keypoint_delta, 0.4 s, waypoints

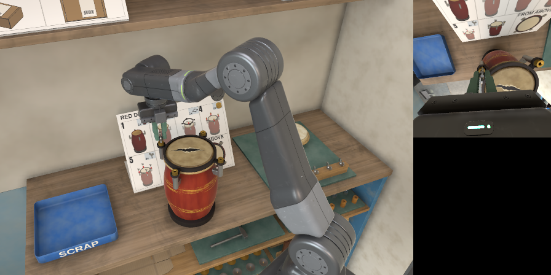R -143 663 859, 0 100 0, 95 0 32, 13. Base. Camera 967, 0 62 79, 100 0 0

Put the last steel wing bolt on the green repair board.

R501477500513500504489500495
